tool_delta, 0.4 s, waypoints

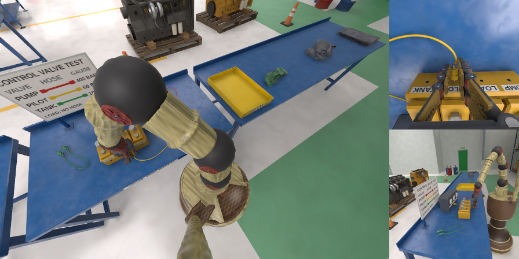R -370 762 268, -8 99 13, -84 0 -55, 15. Base. Camera 823, 0 87 50, 100 0 0

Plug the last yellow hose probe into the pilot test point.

R481499502500499500485 B500500500
